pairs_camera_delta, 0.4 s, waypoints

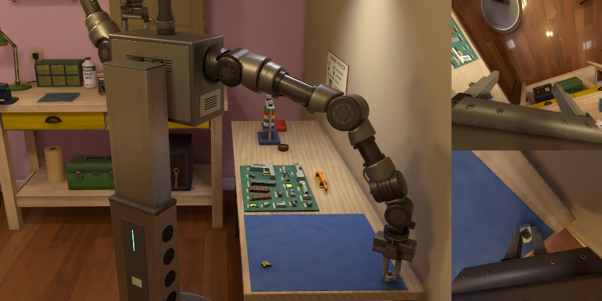R 484 363 1412, 1 93 36, 84 19 -50, 20. L -385 -497 2082, 0 93 36, -84 -20 51, 110. Base. Camera 863, 0 -93 -36

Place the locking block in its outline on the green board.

R: position x=-12 y=-53 z=+20 rotation rx=+0.1 ry=-1.5 rz=-0.4 grip=-7 | L: position x=-1 y=+0 z=+0 | base forward=+0 left=+0 turn_left=+0.0
